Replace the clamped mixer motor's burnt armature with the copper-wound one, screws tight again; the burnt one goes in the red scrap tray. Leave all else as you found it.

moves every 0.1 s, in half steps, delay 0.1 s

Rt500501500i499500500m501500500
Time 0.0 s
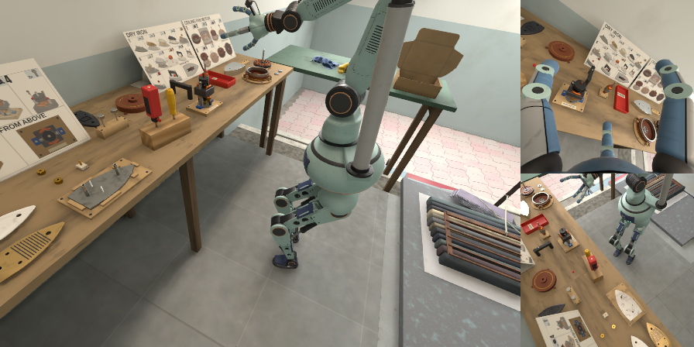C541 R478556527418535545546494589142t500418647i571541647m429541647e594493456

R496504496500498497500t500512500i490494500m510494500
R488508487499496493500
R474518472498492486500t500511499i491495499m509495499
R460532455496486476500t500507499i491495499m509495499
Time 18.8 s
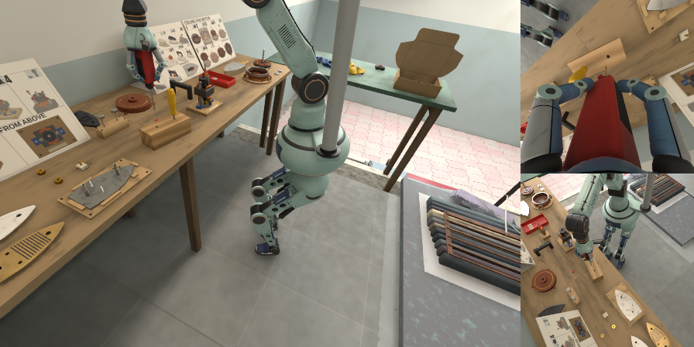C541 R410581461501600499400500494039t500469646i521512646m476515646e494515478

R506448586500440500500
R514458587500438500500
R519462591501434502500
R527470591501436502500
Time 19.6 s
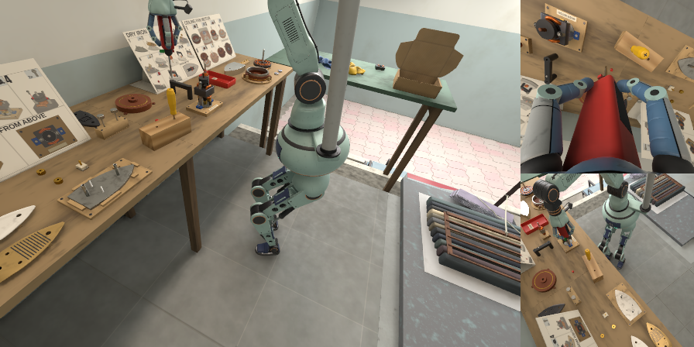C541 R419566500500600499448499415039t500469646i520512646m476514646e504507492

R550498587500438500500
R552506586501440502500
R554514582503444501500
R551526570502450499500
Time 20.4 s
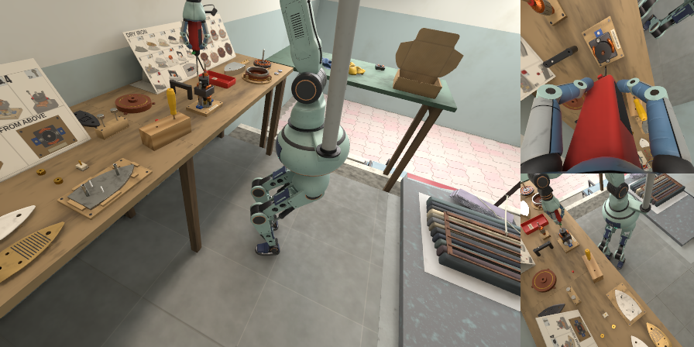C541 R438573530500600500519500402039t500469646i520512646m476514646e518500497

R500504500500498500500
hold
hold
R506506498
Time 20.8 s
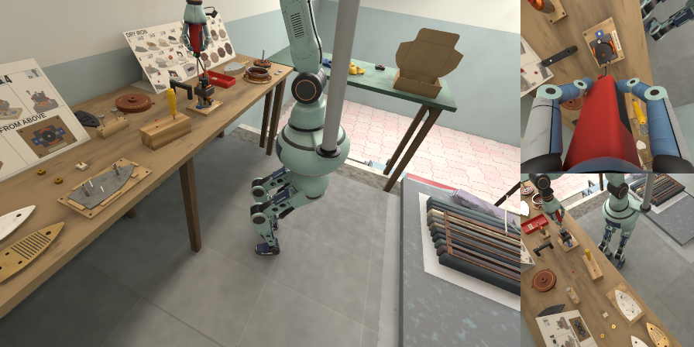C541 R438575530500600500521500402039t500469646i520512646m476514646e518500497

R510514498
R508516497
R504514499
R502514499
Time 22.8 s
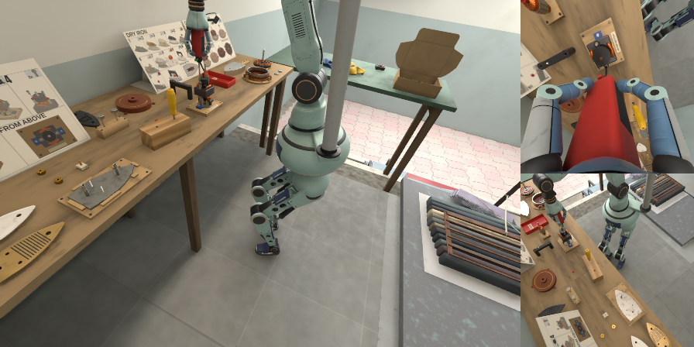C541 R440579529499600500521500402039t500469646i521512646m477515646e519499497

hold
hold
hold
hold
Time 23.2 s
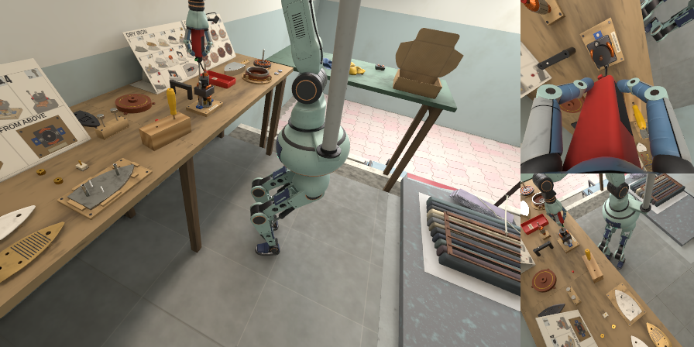C541 R440579529499600500521500402039t500469646i521512646m477515646e519499497

hold
hold
hold
hold
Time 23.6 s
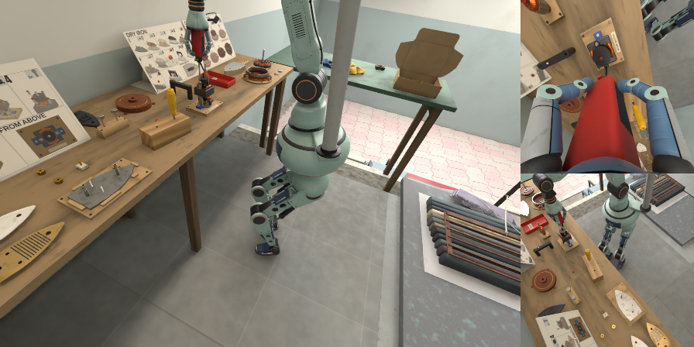C541 R440579529499600500521500402039t500469646i521512646m477515646e519499497

hold
hold
hold
hold
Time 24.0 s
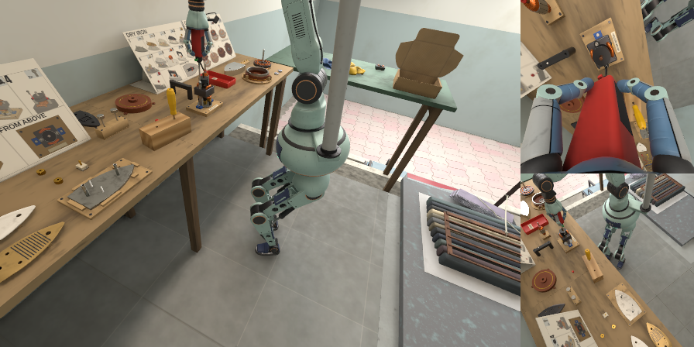C541 R440579529499600500521500402039t500469646i521512646m477515646e519499497

hold
hold
hold
hold
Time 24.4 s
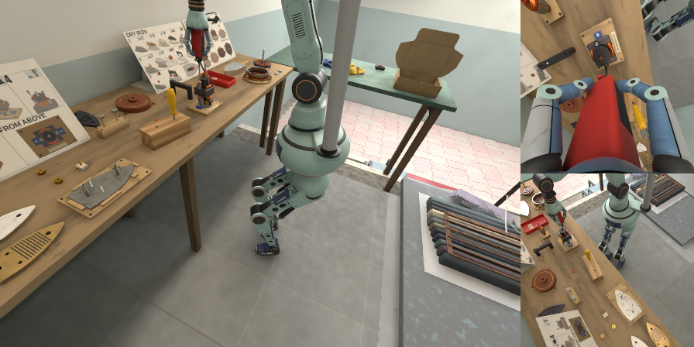C541 R440579529499600500521500402039t500469646i521512646m477515646e519499497

hold
hold
hold
R498512501
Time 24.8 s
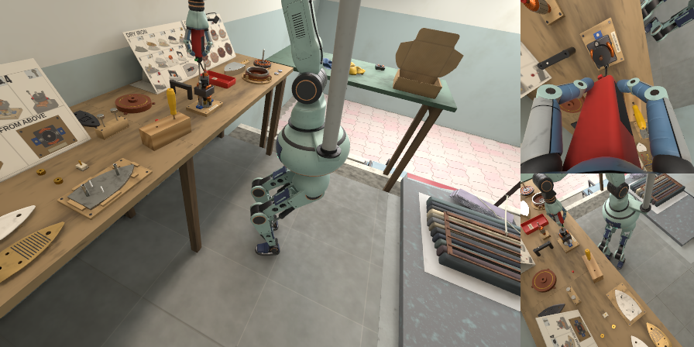C541 R440579529499600500521500402039t500469646i521512646m477515646e519499497

R498496501
R500470500
R503440501
R519434506
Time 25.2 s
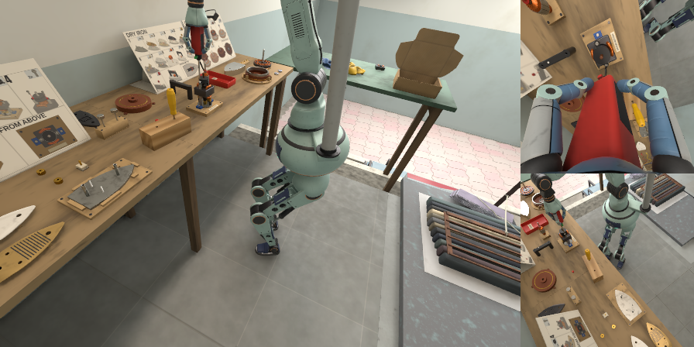C541 R439575530500600500521500402039t500469646i521512646m477515646e519499497

R531450517
R535476537
R530500550
R511522551
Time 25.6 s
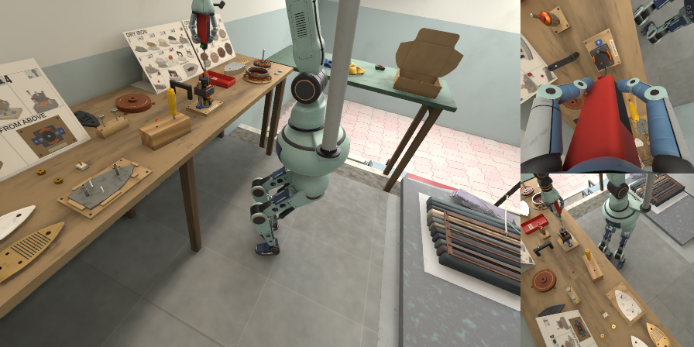C541 R446567535499600500521500402039t500469646i521512646m477515646e524497496

R494534543
R491534526502500499500
R497526509
R503512501
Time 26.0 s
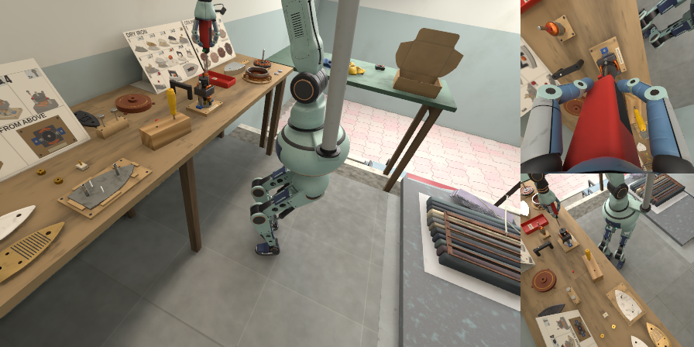C541 R446574543500600500521500402039t500469646i521512646m477515646e520499500

R502502499
hold
hold
R498508501
R497516499
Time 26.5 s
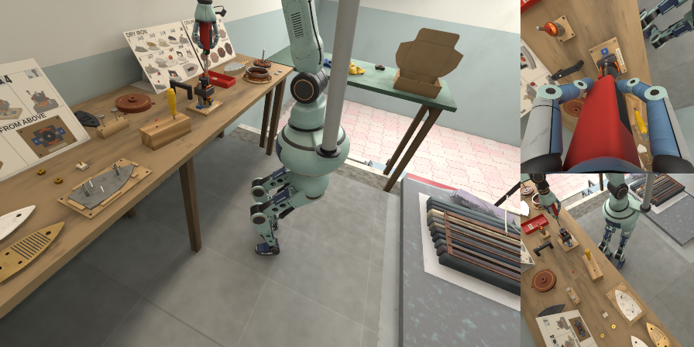C541 R446575543500600500521500402039t500469646i521512646m477515646e520499500

R497518499
R498514501
R500514500
R502514499
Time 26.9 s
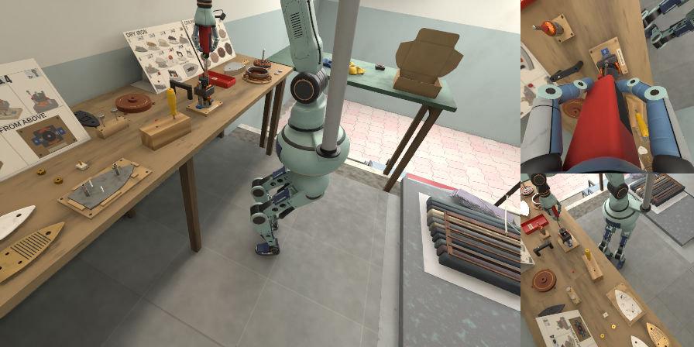C541 R445579543500600500521500402039t500469646i521512646m477515646e519500500

R500514500
R498516501
R498518501
hold
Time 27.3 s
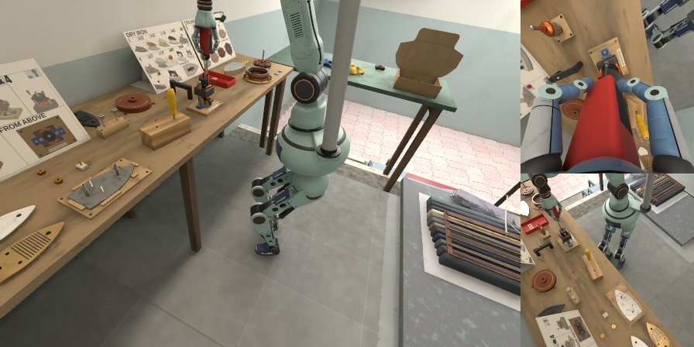C541 R445580543500600500521500402039t500469646i521512646m477515646e519500500

hold
hold
hold
hold
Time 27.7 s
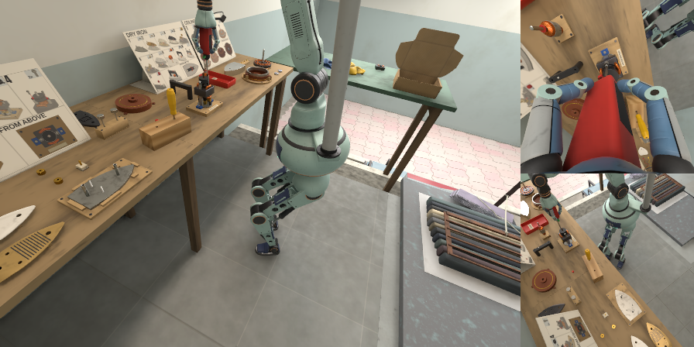C541 R446580543500600500521500402039t500469646i521512646m477515646e519500500

hold
hold
hold
hold
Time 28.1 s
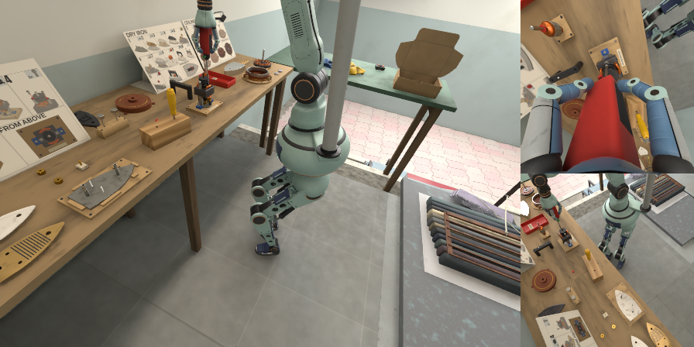C541 R446580543500600500521500402039t500469646i521512646m477515646e519500500

hold
hold
hold
hold
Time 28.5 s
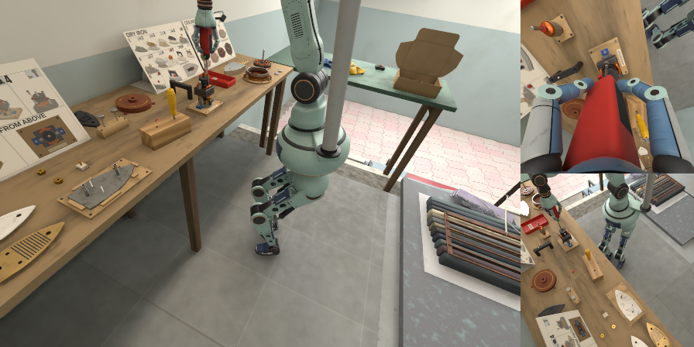C541 R446579543500600500521500402039t500469646i521512646m477515646e519500500

hold
hold
hold
hold
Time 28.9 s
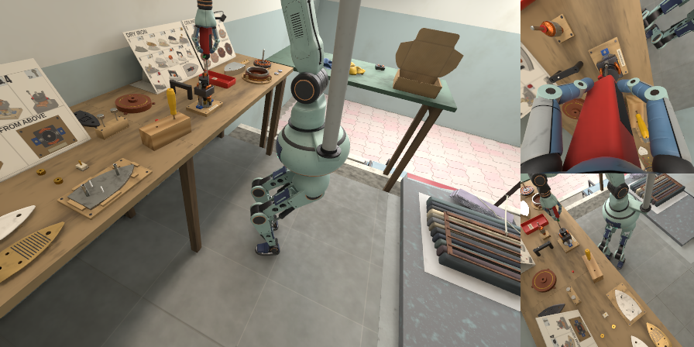C541 R446579543500600500521500402039t500469646i521512646m477515646e519500500

hold
hold
hold
hold
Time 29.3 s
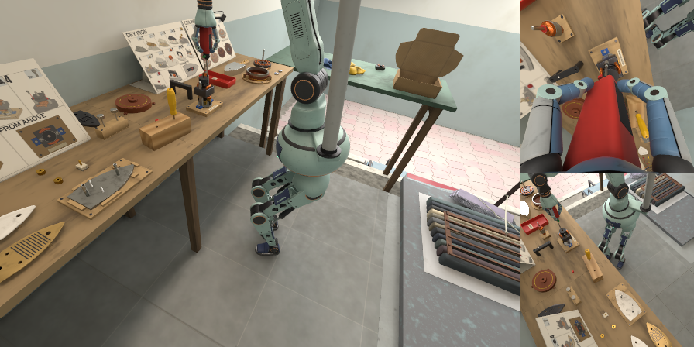C541 R445579543500600500521500402039t500469646i521512646m477515646e519500500

hold
hold
hold
hold
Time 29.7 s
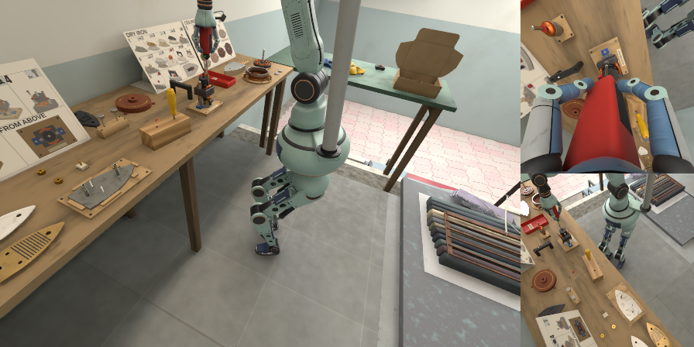C541 R446579543500600500521500402039t500469646i521512646m477515646e519500500

hold
hold
hold
hold
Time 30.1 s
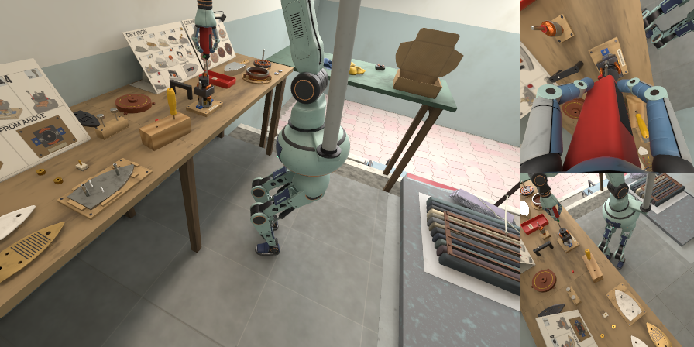C541 R446579543500600500521500402039t500469646i521512646m477515646e519500500

hold
R498512501
R498496501
R498472501
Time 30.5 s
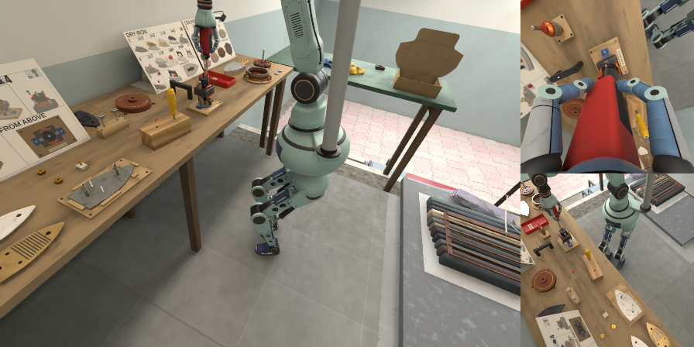C541 R445579543500600500521500402039t500469646i521512646m477515646e519500500

R499446498
R495434489501498502500
R485438479500494500500
R465454456500488500500
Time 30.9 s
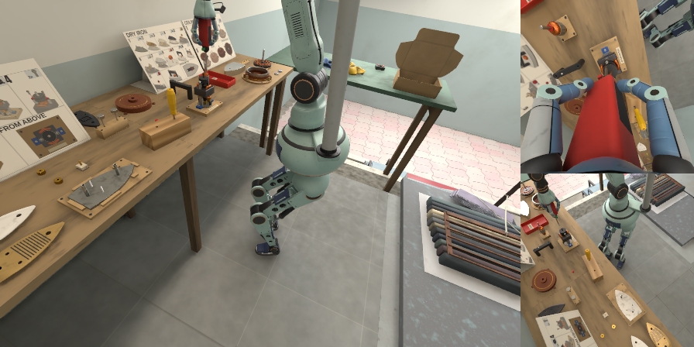C541 R445570542500600500522500402039t500469646i521512646m477515646e520499499

R449472433500486500500
R443488418500484500500
R444498415498482501500
R448504414498480501500
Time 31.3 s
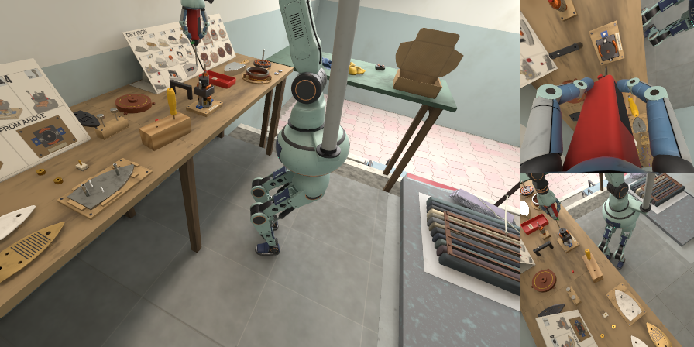C541 R433563526500600501533501406039t500469646i521512646m477515646e515501497

R450510413500480500500
R453514411498480501500
R455518410498480501500
R459520409498478501500
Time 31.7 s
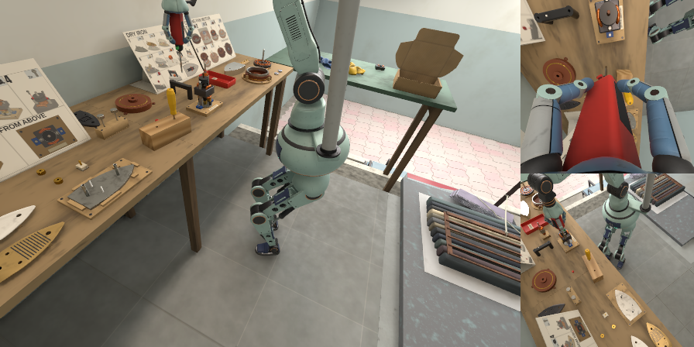C541 R423565510500600501546501411039t500469646i521512646m477515646e509504494

R463522409498476501500
R465526407498476501500
R469528407498478501500
R475532408498478501500
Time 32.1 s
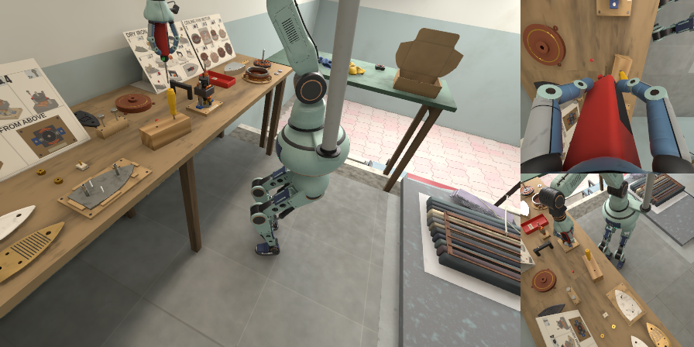C541 R415571489500600501560500420039t500469646i521512646m477515646e502508489

R481536409498476501500
R485540408500476500500
R491544414500478500500
R500550422498480501500
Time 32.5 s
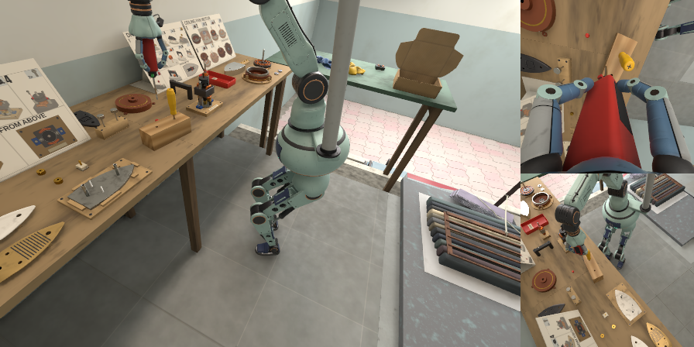C541 R410580466500600501575500434039t500469646i521512646m477515646e495514480

R503548437498484501500
R504538461498488501500
R503528483
R502514496498498501500
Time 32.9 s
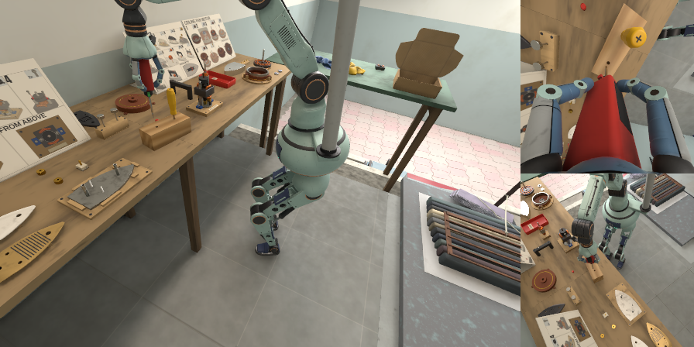C541 R410589455500600501582500442039t500469646i521512646m477515646e494515476

R500502500500498500500
hold
hold
R504508502
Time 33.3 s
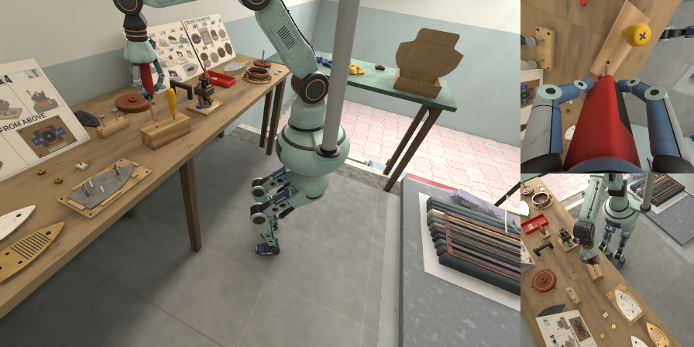C541 R410591455500600500582500443039t500469646i521512646m477515646e494516476

R507518503
R507526503
R504528502
R503528501
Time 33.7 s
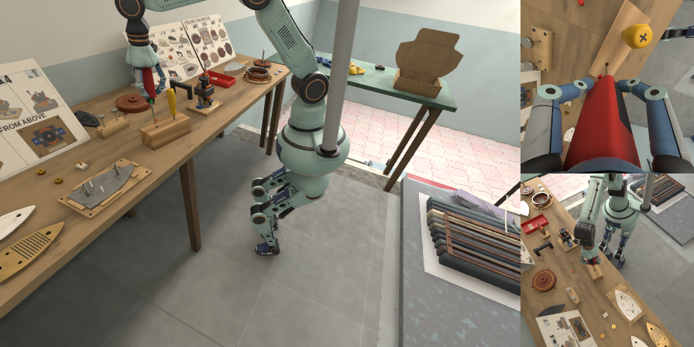C541 R411595455500600500582500443039t500469646i521512646m477515646e494515476

R503528501
R500534500
R500544500
R500548500
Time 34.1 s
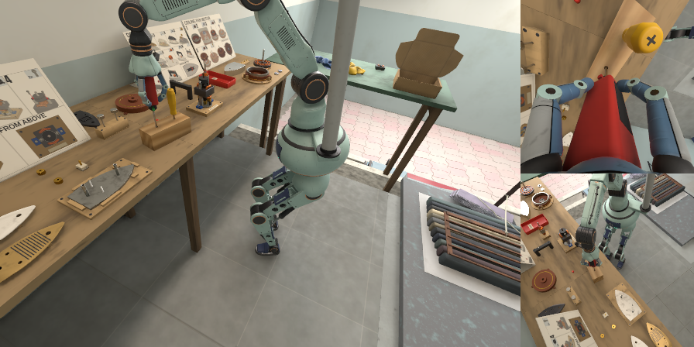C541 R412604455500600500582500443039t500469646i521512646m477515646e492517476

R500542500
R500530500
R500518500
R500508500
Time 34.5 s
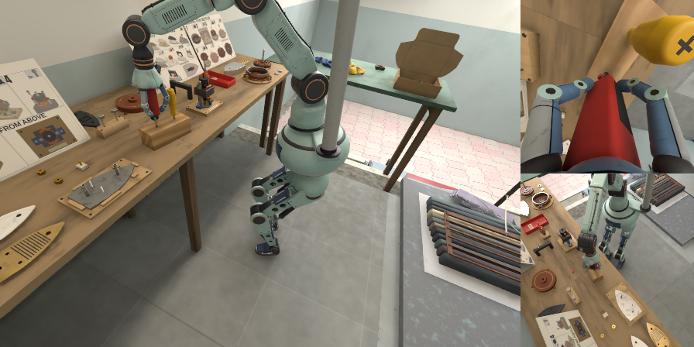C541 R411612455500600501582500443039t500469646i521512646m477515646e490519475

R500502500
hold
hold
R502500499t500519492i476487486m525485486
Rt500507498i491495497m509494497
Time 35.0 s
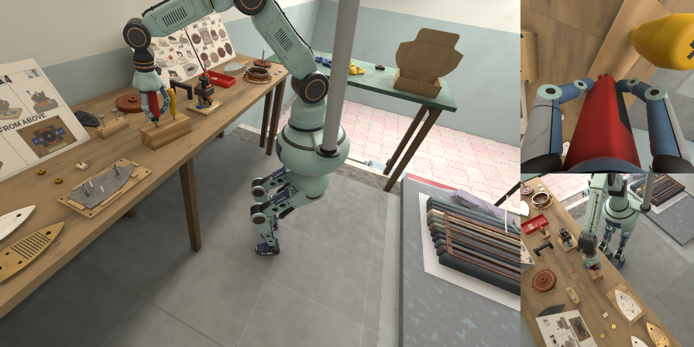C541 R412613455500600500582500443039t500469646i521512646m477515646e490519475

Rt500499500i501500500m499500500
Rt500497500i503502500m497502500
Rt500496500i504503500m496502500
Rt500493500i511507500m492504500
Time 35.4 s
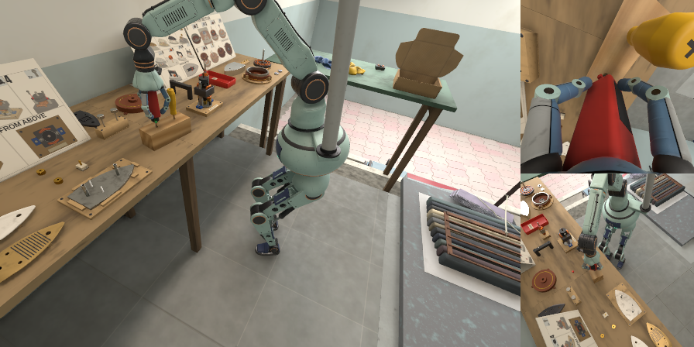C541 R412613455500600500582500443045t500466646i523513646m474516647e490519475

Rt500493500i509506500m494503500
Rt500499500i507504500m496502500
R500500500t500498501i505503500m496502500
R500490500
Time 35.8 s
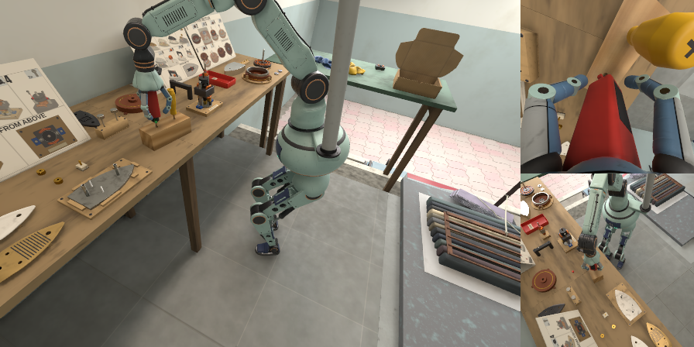C541 R412613455500600500582500443060t500460646i532519647m468519647e490519475

R500474500m497501500
R500450500
R500432500
R500420500
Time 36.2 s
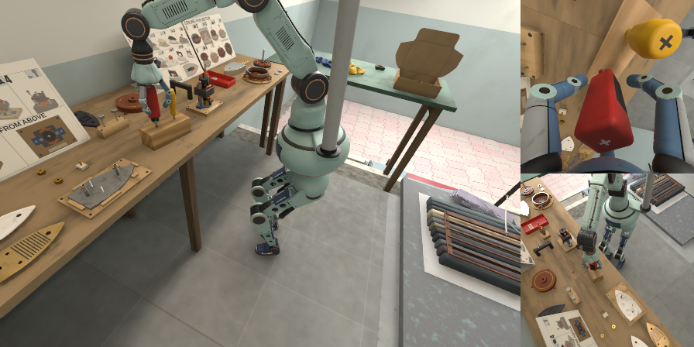C541 R412605455500600500582500443065t500459647i535520647m465520647e492517476

R500416500
R500416500
R499416503t500502500i499499500m501499500
R505418514499506498500t500505499i495497499m506497499
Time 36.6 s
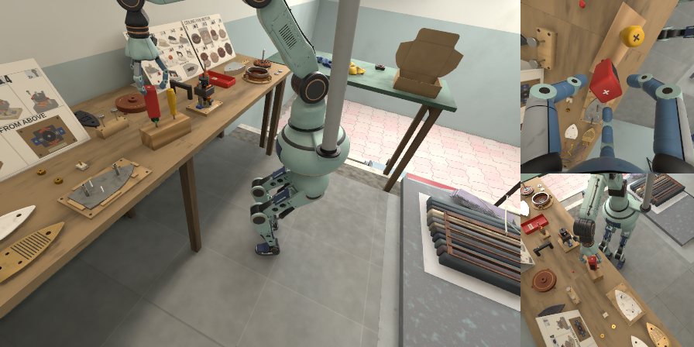C541 R412587455500600500582501443065t500459647i535520647m465520647e495514476

R512426531499512498500t500501500i500499500m501499500
R521448558500518500500t500501500i500499500
R530466582500524500500t500499500i501501500
R535482593500526500500
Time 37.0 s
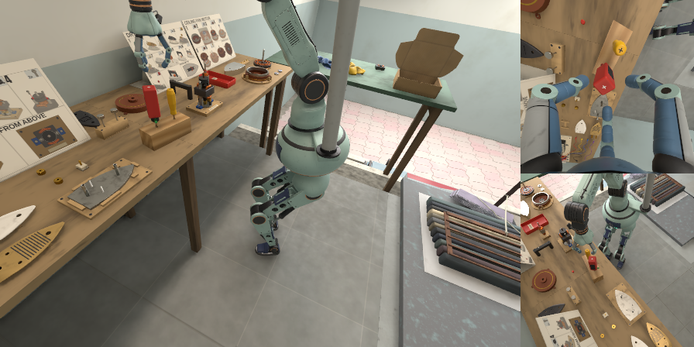C541 R416572467500600500574500433061t500461647i533519646m467519647e502508482

R534492595502528499500
R536502597502530499500
R534508595502530499500
R536512594502528499500
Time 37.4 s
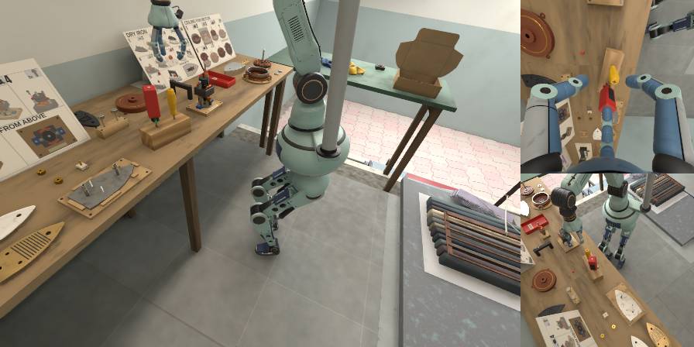C541 R423572485500600500560500420062t500461647i533520646m466519647e509504487

R536518594500528500500
R534524591502528499500
R532528592502530499500
R531532590502528499500
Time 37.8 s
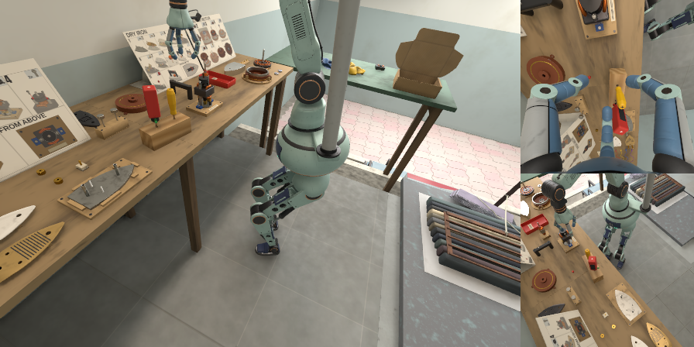C541 R431576506500600500541500409062t500461647i533520646m466519647e515501492

R533536589502526499500
R532542585502526499500
R530548582502524499500
R527552574503522501500
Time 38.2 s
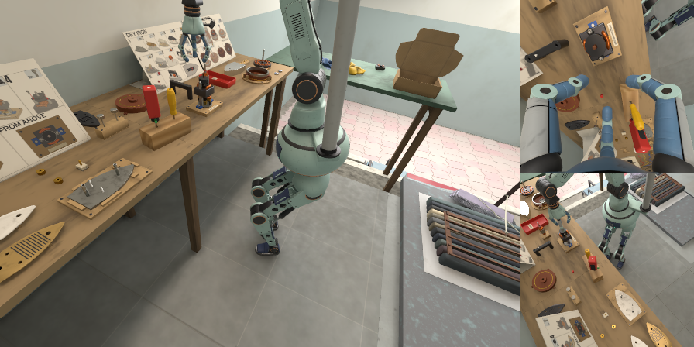C541 R438585525500600499521499402062t500461647i533520646m466519647e517500496

R522552560501518502500
R515542539500512500500
R506528520502506499500
R502512506
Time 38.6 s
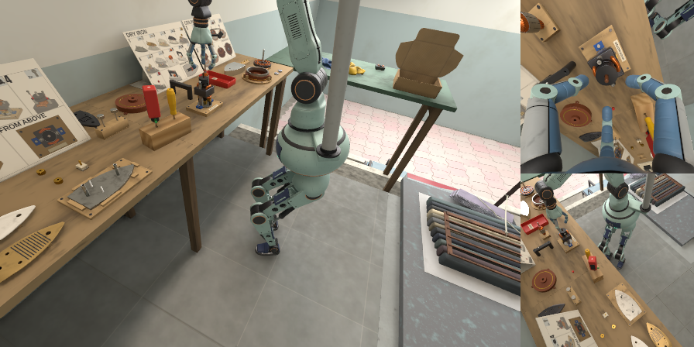C541 R442595537500600499510499401062t500461647i533520646m466519647e515501500

hold
R499500498500502500500
hold
R500500500
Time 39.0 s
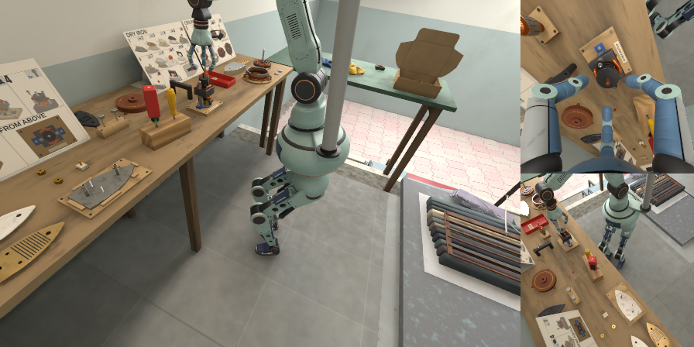C541 R442596537500600500509500400062t500461647i533520646m466519647e515502501

R500502500
R500508500
R502518499500498500500
R502530499
R502540499m501500500
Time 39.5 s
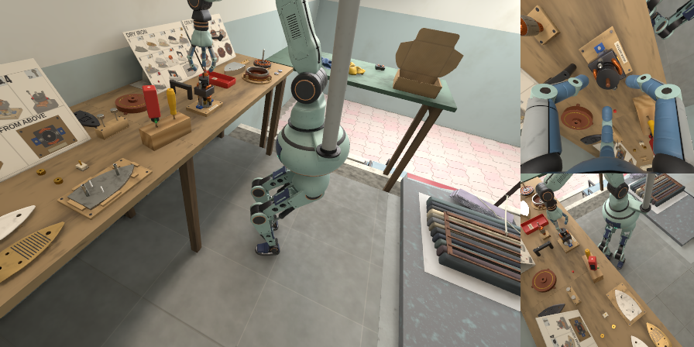C541 R442598537500600500509500400062t500461647i533520646m466519647e514502501

R500542500501500502500t500505499i495497499m506497499
R500538500t500503500i498498500m502499500
R500528500t500506499i493496499m507496498
R500520500t500499500i501500500m500500501
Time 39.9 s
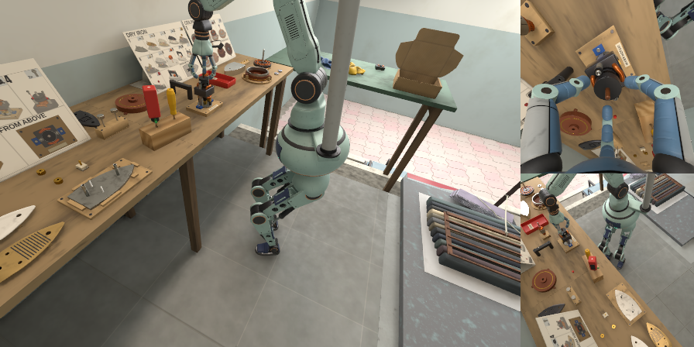C541 R442606537500600500510500400055t500464646i531518646m469518646e512503502

R500512500t500499501i501501501
Rt500498501m497501501
hold
Rt500506500i496497500m505497500
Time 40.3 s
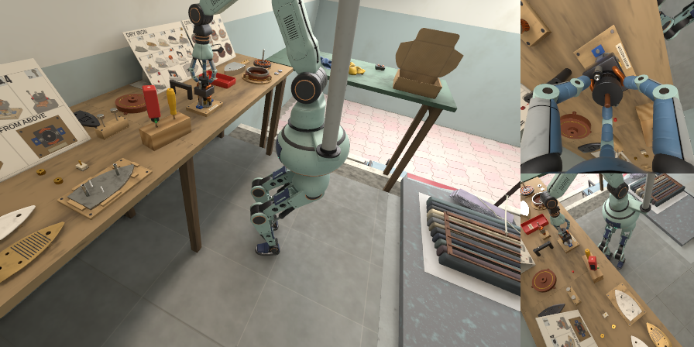C541 R442609537500600500510500400056t500464647i531518647m469518647e510504502

Rm505497500
Rt500506500i496497500
Rt500506500i496498500m505497500
Rt500506500i496498500m501500500
